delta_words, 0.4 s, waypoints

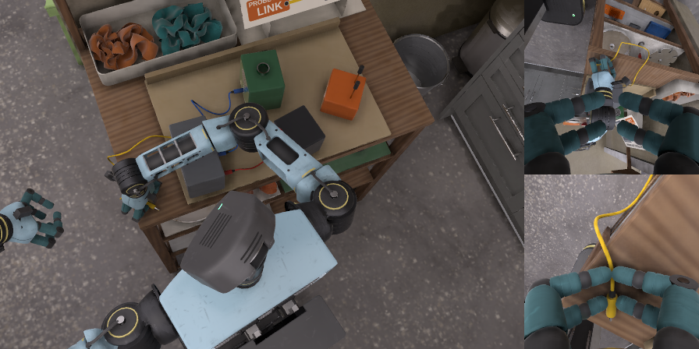R -228 1413 401, 0 100 0, 46 0 89, 0, tips 19 -7 109, 19 8 109, -19 12 108, -19 -12 108. L -382 1178 303, 49 77 42, -65 0 76, 12, tips 19 14 109, 19 -14 109, -19 -14 109, -19 14 109. Base. Camera 2285, 6 94 33, 100 -7 0

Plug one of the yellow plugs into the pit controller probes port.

R left 1 up 2 tipaway 0 open 1t500504497i500494496m500495497r500505497 L right 0t500500500i500500500m500499500r500501500 B500500500
